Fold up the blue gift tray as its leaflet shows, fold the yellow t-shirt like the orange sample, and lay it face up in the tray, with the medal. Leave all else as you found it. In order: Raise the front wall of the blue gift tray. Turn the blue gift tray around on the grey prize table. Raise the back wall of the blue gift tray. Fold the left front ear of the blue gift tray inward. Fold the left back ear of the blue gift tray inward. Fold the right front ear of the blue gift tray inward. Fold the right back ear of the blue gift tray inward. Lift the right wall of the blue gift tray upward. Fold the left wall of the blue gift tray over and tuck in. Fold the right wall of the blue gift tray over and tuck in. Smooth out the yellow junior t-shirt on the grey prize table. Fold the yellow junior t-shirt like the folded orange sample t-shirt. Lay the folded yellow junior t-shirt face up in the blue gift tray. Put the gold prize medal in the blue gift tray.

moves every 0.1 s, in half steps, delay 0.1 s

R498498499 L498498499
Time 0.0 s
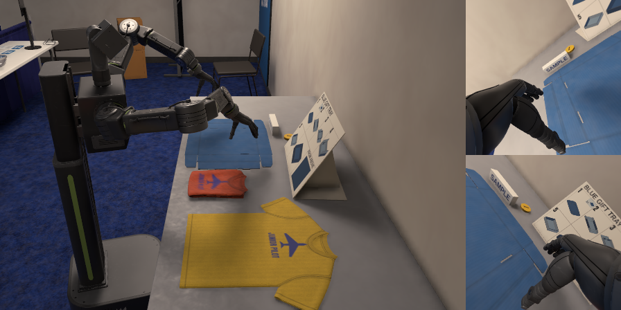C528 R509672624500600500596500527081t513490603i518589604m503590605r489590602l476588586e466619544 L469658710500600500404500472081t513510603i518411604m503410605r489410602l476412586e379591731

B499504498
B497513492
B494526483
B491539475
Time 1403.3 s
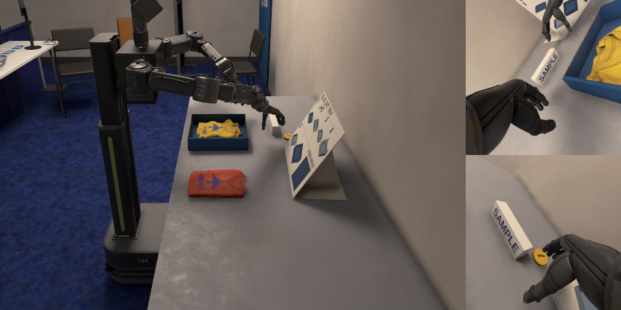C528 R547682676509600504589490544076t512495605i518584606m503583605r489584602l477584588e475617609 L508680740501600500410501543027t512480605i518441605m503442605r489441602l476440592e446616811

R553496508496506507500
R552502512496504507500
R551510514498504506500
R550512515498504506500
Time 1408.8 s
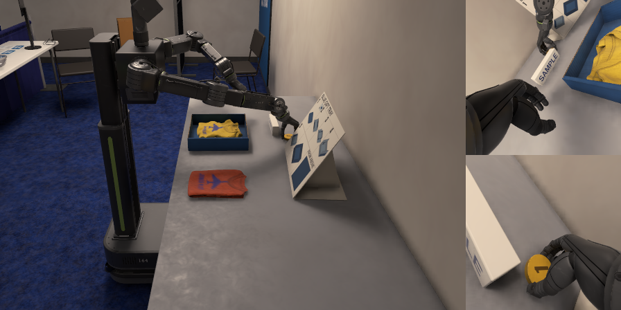C528 R566699681499600500592501540053t512505605i517569606m503572605r489562603l477565592e481633639 L508680741501600500410501543027t512480605i518441605m503442605r489441602l476440592e445616811

Rt501519498i500493499m500495499
Rt501518498i500491499m500495499
Rt501518497i500488498m500493499r500497499l500498500
Ri500487498m500492499
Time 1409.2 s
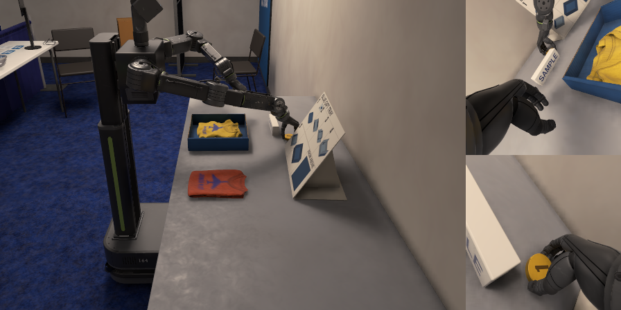C528 R566699681499600500592501540048t513509605i518570605m503571605r489565602l477567591e481633639 L508680741501600500410501543027t512480605i518441605m503442605r489441602l476440592e445616811

R494500498
Rt501519497i499488499
hold
hold
hold
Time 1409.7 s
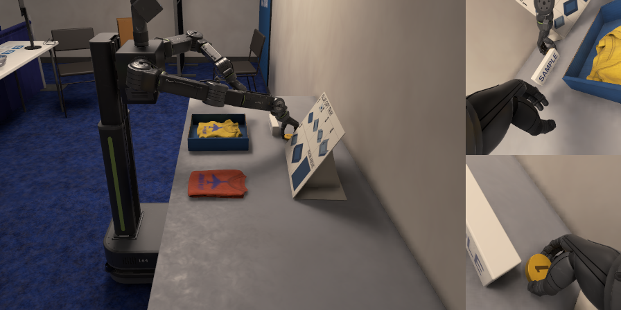C528 R566699681499600500592501540048t513509604i518569605m503570605r489564602l477566591e481633639 L508680741501600500410501543027t512480605i518441605m503442605r489441602l476440592e445616811

R496480499
R494462498498500499500
R488448495
R481448492
R475448490501500498500
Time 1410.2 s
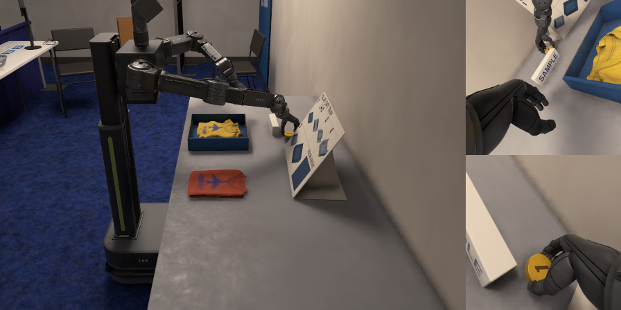C528 R565693681500600499592500540048t513509604i517569605m503570605r489564602l477566591e481628633 L508680741501600500410501543027t512480605i518441605m503442605r489441602l476440592e445616811

R473450488
R472452487
R470452486
R463460485e493466458
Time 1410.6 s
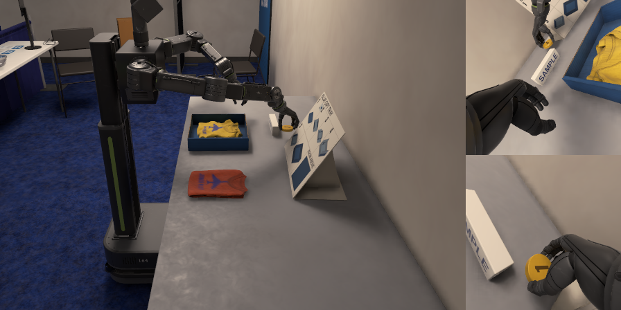C528 R561685679501600500592499540048t513509604i517569605m503570605r489564602l477566591e480622624 L508680741501600500410501543027t512480605i518441605m503442605r489441602l476440592e445616811

R456472484e490466455
R450480482t500519498e487470453
R447484482e484480453
R447484482e481484453
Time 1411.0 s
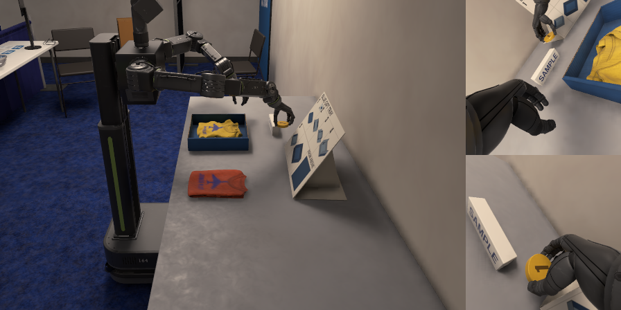C528 R554680676501600500592499540048t513509604i517569605m503570605r489564602l477566591e478616616 L508680741501600500410501543027t512480605i518441605m503442605r489441602l476440592e445616812

R447486482e482488456
R447486482e480488458
R447486482e481488461
R447490482e479486462
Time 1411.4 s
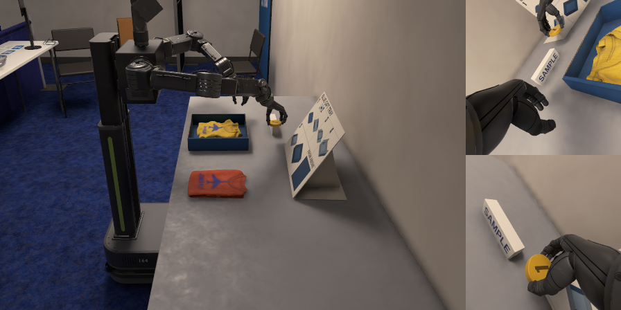C528 R546678673501600500592499540048t512509605i517569605m503570605r489564602l477566591e475614609 L508680741501600500410501543027t512480605i518441605m503442605r489441602l476440592e446616811

R447494482
R447496482
R446500481
R446500481
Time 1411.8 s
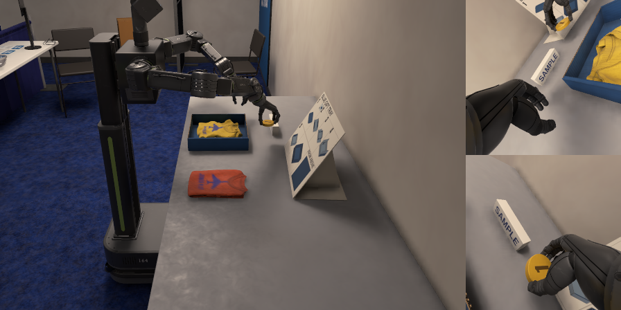C528 R538676670501600500592499540048t512509605i517569605m503570605r489564602l477566591e471612602 L508680741501600500410501543027t512480605i518441605m503442605r489441602l476440592e446616811

R446500481
R446500484
R446500484
R446502484
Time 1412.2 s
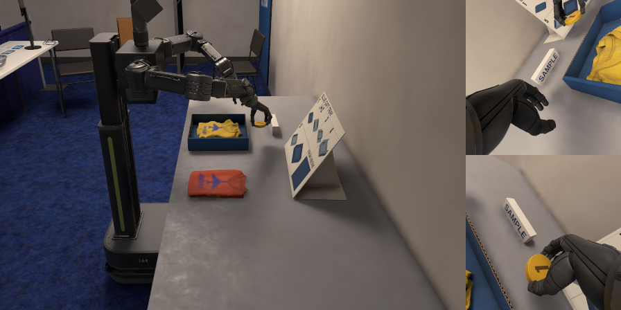C528 R528676667501600500592499540048t512509605i517569605m503570605r489564602l477566591e467612596 L508680740501600500410501543027t512480605i518441605m503442605r489441602l476440592e446616811

R447502482
R447500482e475498471
R447500482e475494474
R446502484
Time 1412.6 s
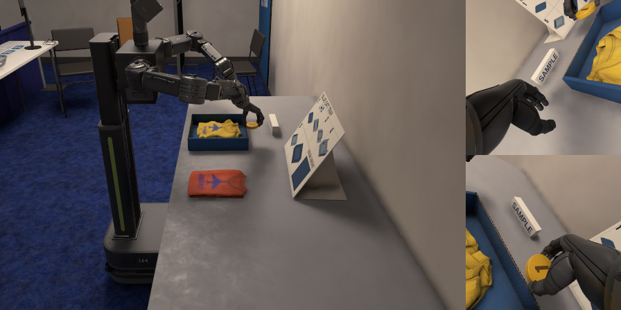C528 R519677664501600500592499540048t512509605i517569605m503570605r489564602l477566591e462613590 L508680740501600500410501543027t512480605i518441605m503442605r489441602l476440592e446616811

R445506485
R445508488
R446510489
R446512489
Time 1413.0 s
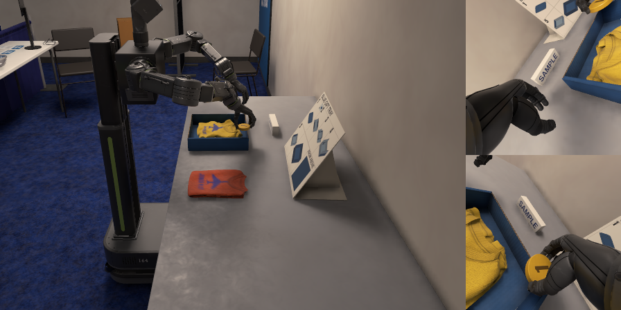C528 R510678661501600500592499540048t512509605i517569605m503570605r489564602l477566591e458613585 L508680740501600500410501543027t512480605i518441605m503442605r489441602l476440592e445617811

R448512491
R457522493
R468532494
R478544498
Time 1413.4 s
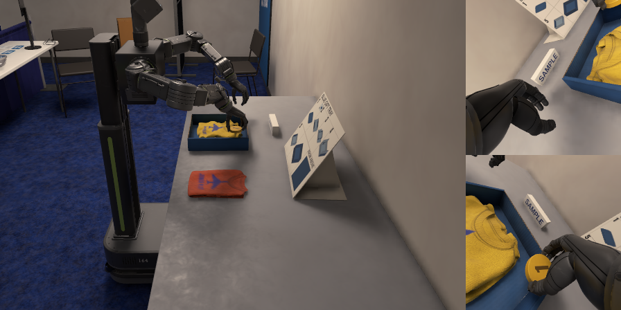C528 R502680660501600500592499540048t512509605i517569605m503570605r489564602l477566591e454615582 L508680740501600500410501543027t512480605i518441605m503442605r489441602l476440592e446617811

R486546498
R492534501
hold
R497504500
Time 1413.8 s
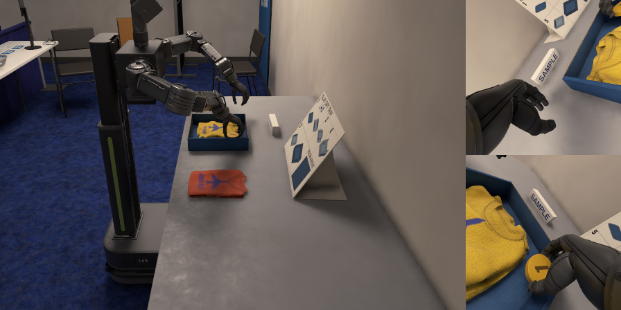C528 R499688659500600500592500540048t512509605i517569605m503570605r489564602l477566591e453620582 L508680740501600500410501543027t512480605i518441605m503442605r489441602l476440592e446617811

hold
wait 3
R500498500
R502498501
hold
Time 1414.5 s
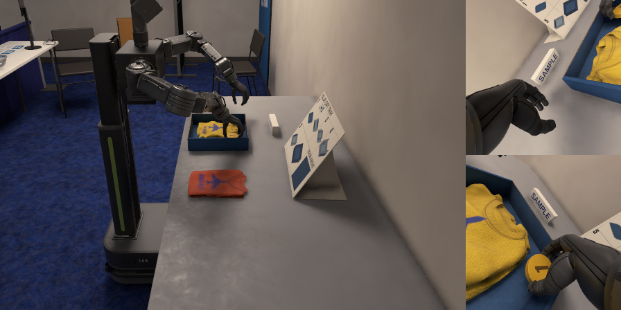C528 R499688659500600500592500540048t512509605i517569605m503570605r489564602l477566591e453620582 L508680740501600500410501543027t512480605i518441605m503442605r489441602l476440592e446617811

hold
hold
R498500499
R498504499e505494504
R498508499500502500500e506496505
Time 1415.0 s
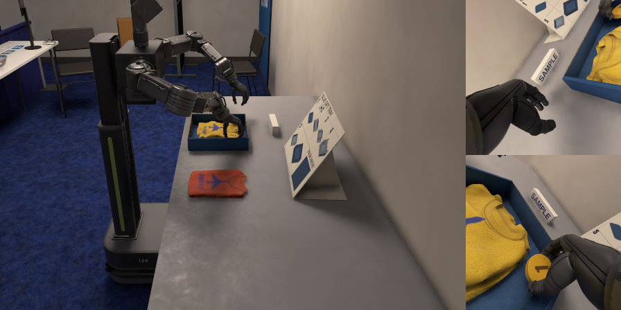C528 R499689659500600500592500540048t512509605i517569605m503570605r489564602l477566591e454620582 L508680740501600500410501543027t512480605i518441605m503442605r489441602l476440592e446617811

R497510500e506500505
R497512500
R497512500
R498512499
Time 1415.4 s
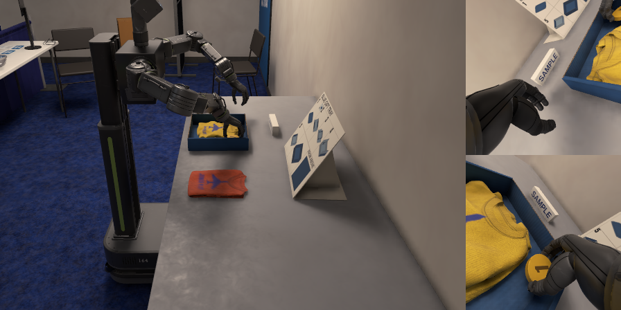C528 R499690660500600500592500539048t512509605i517569605m503570605r489564602l477566591e454620583 L508680740501600500410501543027t512480605i518441605m503442605r489441602l476440592e446617811

R498512499
R498512499
R497514500
R497514500
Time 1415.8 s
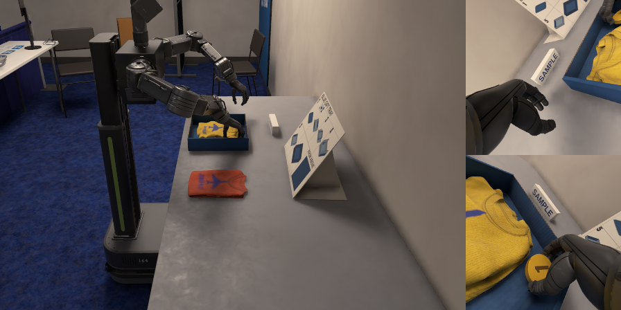C528 R499693659500600500592500539048t512509605i517569605m503570605r489564602l477566591e455621583 L508680740501600500410501543027t512480605i518441605m503442605r489441602l476440592e446617811

R497512500
R498512499
R498512499t500519497m502494499
R498512499
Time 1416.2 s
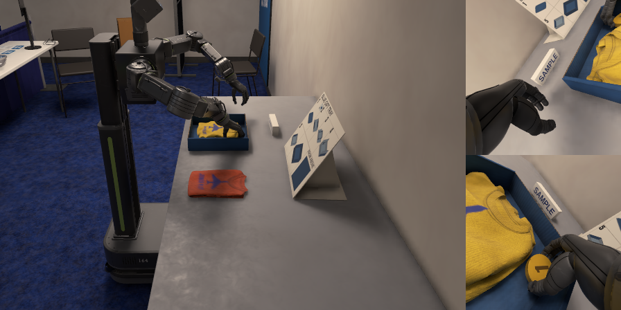C528 R499696659500600500592500539048t512509605i517569605m503570605r489564602l477566591e455623583 L508680740501600500410501543027t512480605i518441605m503442605r489441602l476440592e446617811

R497512500
R497512500
R497512500
R497512500
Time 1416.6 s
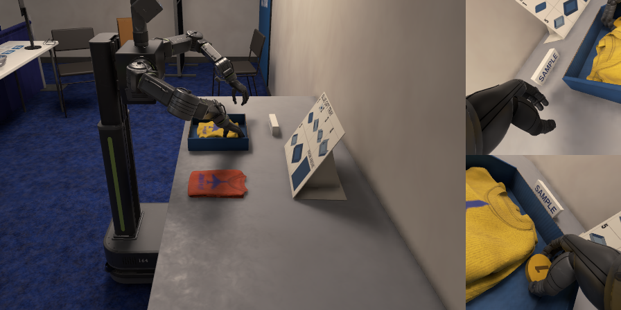C528 R499698659500600500592500539048t512509604i518569605m504570605r489564602l477566591e455624583 L508680740501600500410501543027t512480605i518441605m503442605r489441602l476440592e446617811

hold
R498498499
hold
hold
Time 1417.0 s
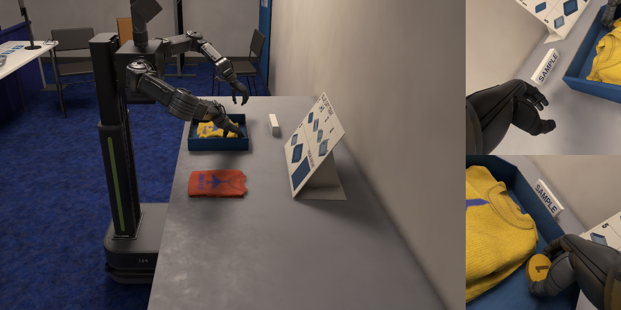C528 R499698659500600500592500539048t511509604i518569605m504570605r489564602l477566591e455625584 L508680740501600500410501543027t512480605i518441605m503442605r489441602l476440592e446617811

Rt502519498m500493500
hold
hold
Rt502514499i499492499m500495499
R499498502t500504500i500498500m500499500r500499500
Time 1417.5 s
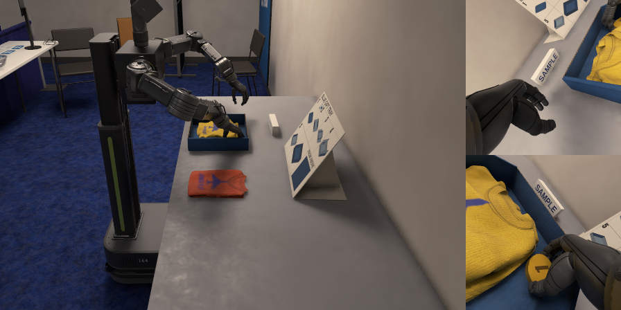C528 R499698659500600500592500539048t512509604i518569605m504570606r489564602l477566591e455624583 L508680740501600500410501543027t512480605i518441605m503442605r489441602l476440592e446617811

Rt500499500i500501500m500501500r500501500l500501500
Ri500501500m500502500r500502500l500502500
Rt500499500i500502500m500502500r500503500l500503500
Rt500498500i500503500m500503500r500503500l500503500
Rt500494500i500506500m500506500r500509500l500507500
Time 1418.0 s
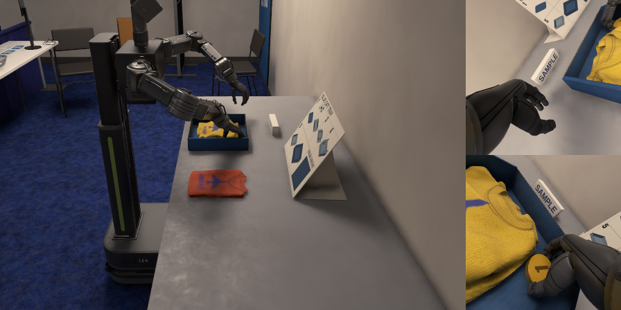C528 R499698659500600500592500539053t512506605i518571605m504572606r489566602l477568592e455624584 L508680740501600500410501543027t512480605i518441605m503442605r489441602l476440592e446617811

Rm500504500r500511500l500510499
Rt500497500
hold
hold
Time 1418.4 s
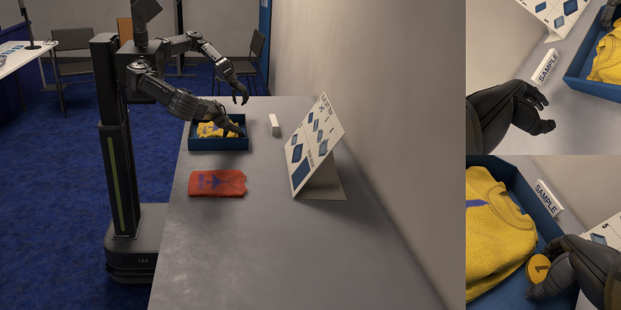C528 R499698659500600500592500539063t512501605i518577605m504577606r489577602l477579590e455624584 L508680740501600500410501543027t512480605i518441605m503442605r489441602l476440592e446617811

R497488500t501500500
R497478500r501500500
R497470500
R498468499
R498468499502498501500
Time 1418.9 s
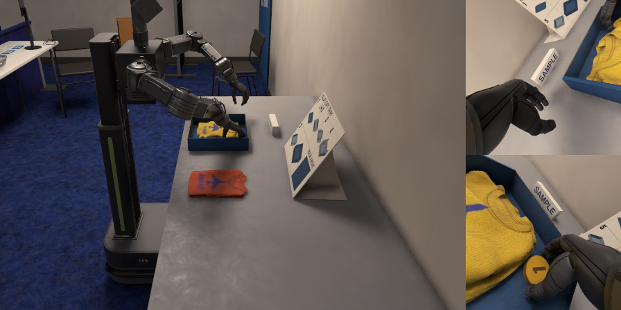C528 R499695660500600500592500539063t513501605i518577605m504577606r490577602l477579590e455623583 L508680740501600500410501543027t512480605i518441605m503442605r489441602l476440592e446617811

R498468499
R498468499
R498468499
R498468499
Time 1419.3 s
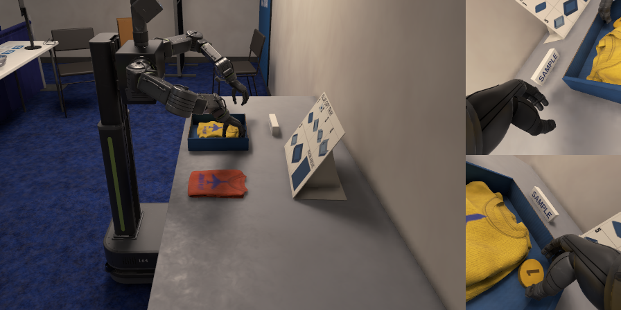C528 R499689659500600501592500540063t513501605i518577605m504577606r490577602l477579590e453620582 L508680740501600500410501543027t512480605i518441605m503442605r489441602l476440592e446617811

R500468497
R500468497
R500468497
R500468497e498480499 Le503500500
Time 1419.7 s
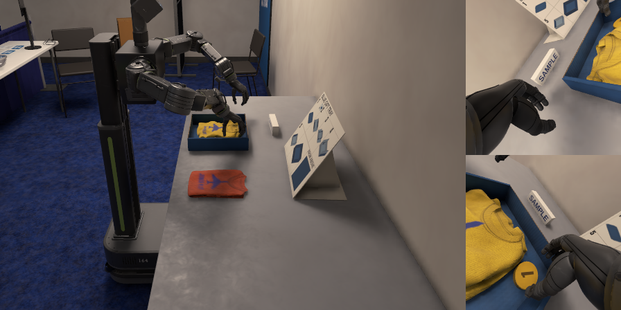C528 R499684659500600501592500540063t513501605i518577605m504577606r490577602l477579590e452618581 L508680740501600500410501543027t512480605i518441605m503442605r489441602l476440592e446617811

R500470497e499480502
R500468497
R498470499
R498478499
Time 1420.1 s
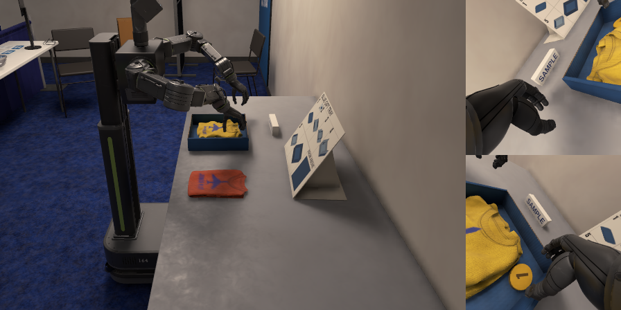C528 R500678658500600501592500540063t513501605i518577605m504577606r490577602l477579590e451614580 L508680740501600500410501543027t512480605i518441605m503442605r489441602l476440592e446617811

hold
hold
hold
R498490499t500497500i500503500m499503500r500503500l500502499 L498488499t500502500i500498500m500497500r500498500l500497500
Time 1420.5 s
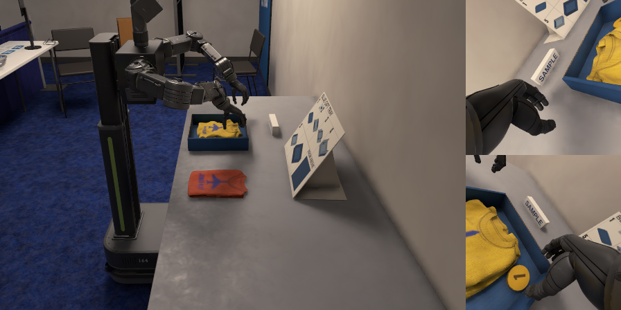C528 R500676658500600501592500540063t513501605i518577605m504577606r490577602l477579590e451614580 L508680740501600500410501543027t512480605i518441605m503442605r489441602l476440592e446617811

R500482497t500492500i500509500m499509500r500509500l500506497 L497478497t500508500i500492500m500492500r500492500l500492500
R500476497498498499500t500489499i500511499m500512500r500512500l499509495 L497470497t500513500i500487500m500487500r500488500l500487500
R501476498i500508499l499508496 L496468499t500517500i500484500m500484500r500486500l501487499
R501474498500496500500 L495468496t500518500i500483500m500483500r500484500l501488497
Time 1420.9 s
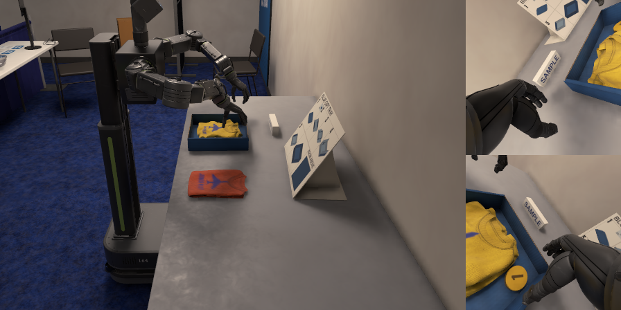C528 R500673658500600500591500541081t513491604i518588605m503588606r490589602l477585587e450612580 L508676740501600500410501543051t512492605i518429605m503429606r489429602l476426592e445615812

R503474497 L495468496t500518498i500483499m500482499r500484500l500488495
R501474496500496500500 L497468497r500486500l500491496
R500476497 L497468497i500494499m500493500l500493496
R500476497 L497468497l500496498
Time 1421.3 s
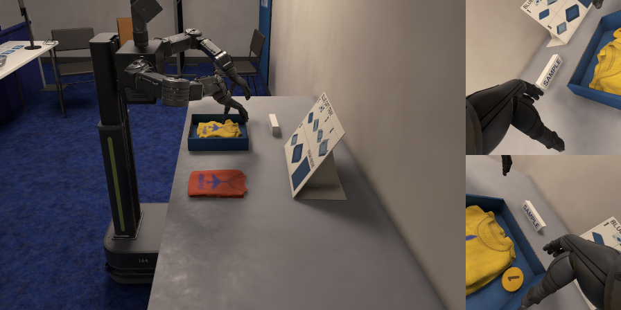C528 R501669657500600500591500542081t513490603i518587605m504589606r490590602l476588586e450611579 L507671740501600500410501543081t512509604i518412604m503412605r489412603l477415587e445614812

R501476498500498500500 L497468497
R503474497 L497468497499500502500
R501476498500498500500 L497470497e500484500
R500484497 L497478497e501486498
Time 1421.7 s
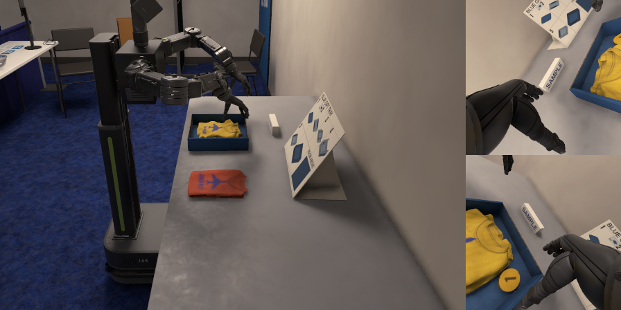C528 R501665657500600500590500543081t513490603i518587605m504589606r490590602l476588586e449609579 L507666739500600500410500543081t512510603i518411604m503410606r489410603l477412586e444612812

R498490499
hold
hold
hold
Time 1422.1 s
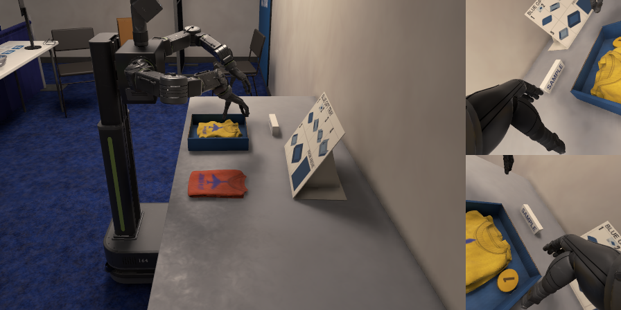C528 R501663657500600500590500544081t513490603i518587605m504589606r490590602l476588586e448608578 L507664739500600500410500543081t512510603i518411604m503410606r489410603l477412586e444610812

L497498500
R497492500e502488501 L497490500
R497478500e502474501 L497478500e501476498
R497460500e502458501 L497460500e503460497
R497444500e502448501 L497444500e503448497
R497432500e500442500 L497432500e501442498
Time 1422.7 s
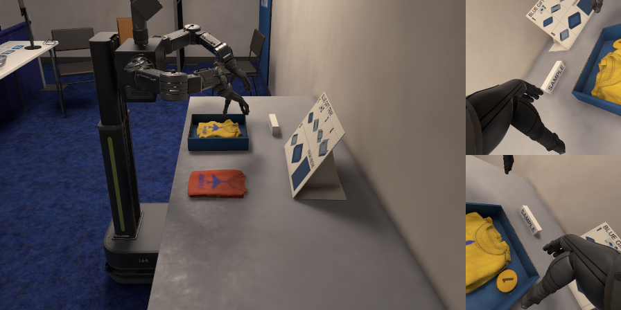C528 R501659657500600500590500544081t513490603i518587605m504589606r490590602l476588586e448602578 L507659739500600500410500543081t512510603i518411604m503410606r489410603l477412586e444605812

R498432499e500440500 L498432499e501440498
R500438500e500442500 L498438499e503442497
R500452500e502452501 L498452499e504452498
R497454500e502454501 L499454502e501454498
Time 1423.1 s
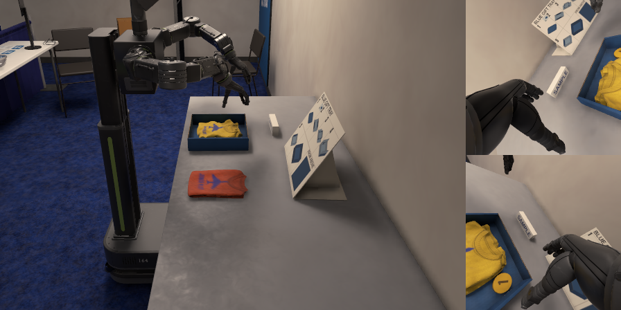C528 R501649657500600500590500543081t513490603i518587605m504589606r490590602l476588586e448594578 L507649739500600500410500543081t512510603i518411604m503410606r489410603l477412586e444597812

R497456500e502456501 L499456502e503456500
R497450500e502452501 L497450500e501452498
R497454500e502454501 L497454500e504454498
R497462500e502456501 L497460500e504456498
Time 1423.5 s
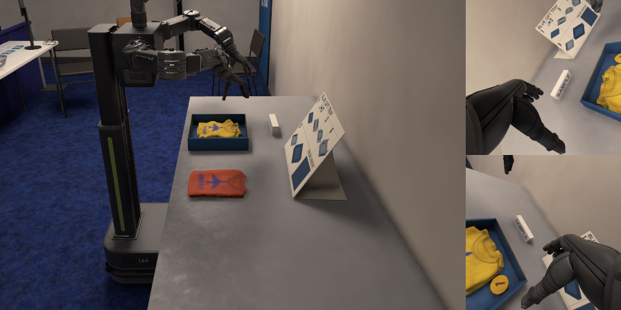C528 R501641657500600500590500544081t513490603i518587605m504589606r490590602l476588586e448586578 L507641739500600500410500543081t512510603i518411604m503410606r489410603l477412586e444589812

R497476500e504468501 L498476499e504468498
L498488499
hold
hold
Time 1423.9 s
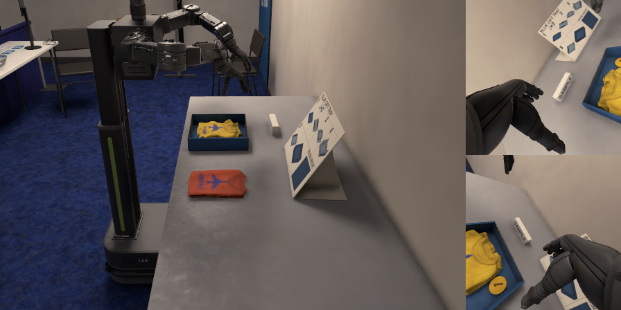C528 R501636657500600500590500544081t513490603i518587605m504589606r490590602l476588586e448580579 L507636739500600500410500543081t512510603i518411604m503410606r489410603l477412586e444582812

hold
B499500500
B491500500
B479500500
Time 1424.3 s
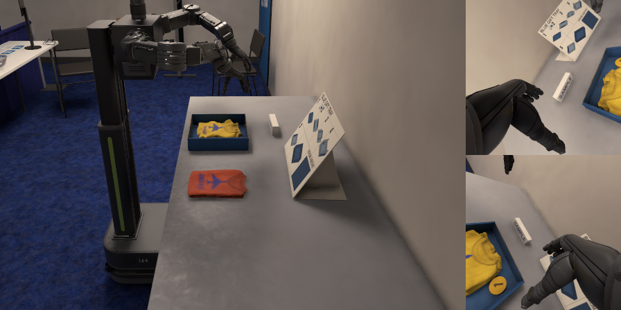C528 R501636657500600500590500544081t513490603i518587605m504589606r490590602l476588586e448580579 L507636739500600500410500543081t512510603i518411604m503410606r489410603l477412586e444582812

B466500499
R487492500500498497500 B455500499
B445500499
R496498499 B439500499
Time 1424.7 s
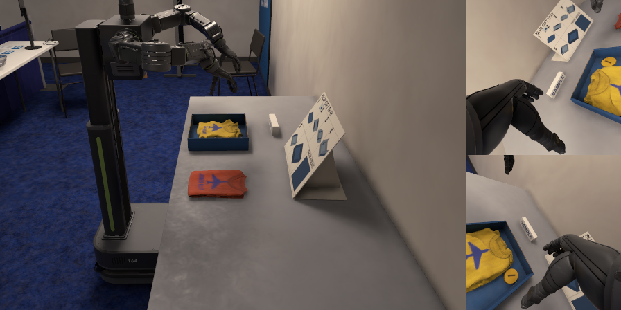C528 R485636656500600500590500544081t513490603i518587605m504589606r490590602l476588586e434580578 L491636738500600500410500543081t512510603i518411604m503410606r489410603l477412586e431582812

B437500499
B437500499
B439500499
B445500499
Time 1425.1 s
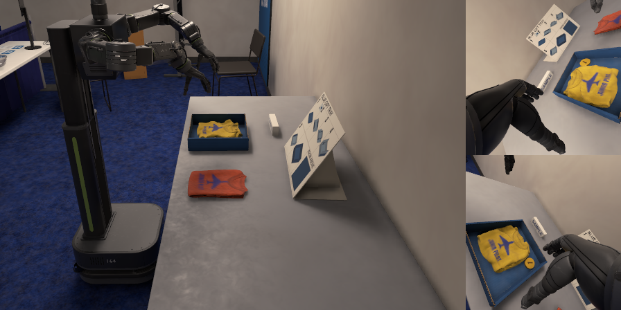C528 R458636655500600500590500544081t513490603i518587605m504589606r490590602l476588586e408580577 L464636738500600500410500544081t512510603i518411604m503410606r489410603l477412586e405582811

B454500499
B465500499
B478500500
B491500500
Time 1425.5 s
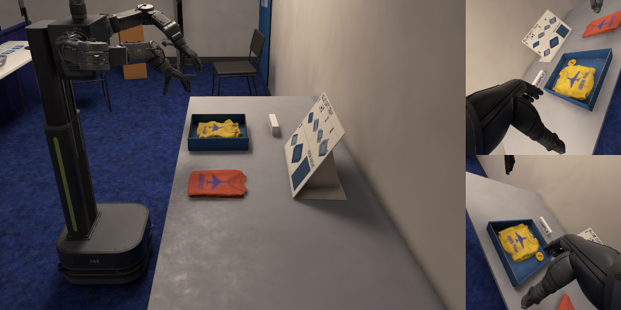C528 R439636655501600500590500544081t513490603i518587605m504589606r490590602l476588586e387580577 L445636737500600500410501544081t512510603i518411604m503410606r489410603l477412586e385582810

hold
hold
hold
hold
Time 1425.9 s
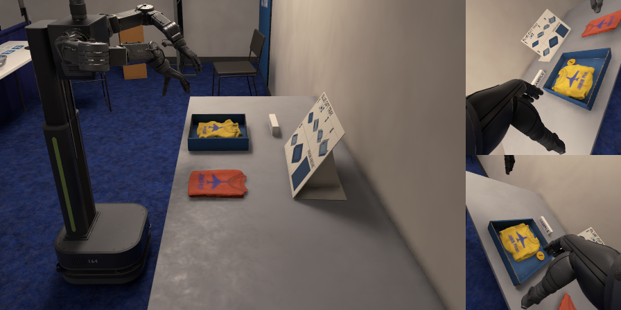C528 R440637655500600500590500544081t513490603i518587605m504589606r490590602l476588586e385580577 L446637737500600500410500544081t512510603i518411604m503410606r489410603l477412586e383582810

hold
hold
hold
hold
